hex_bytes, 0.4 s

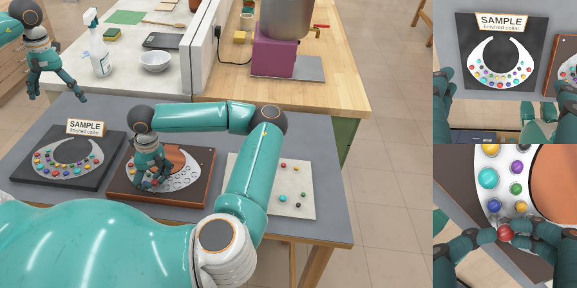R -174 710 611, 0 100 0, 67 0 74, 14, tips 0 -17 130, 12 14 131, -12 15 131. L -454 526 785, 0 100 0, 99 0 -15, 126, tips 0 75 145, 12 -74 147, -12 -74 147. Base. Camera 757, 0 67 74, 100 0 0

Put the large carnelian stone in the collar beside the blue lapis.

805800882800800800E85800800800800800800800800800800800800800800800000800800800800800800800800800800800800
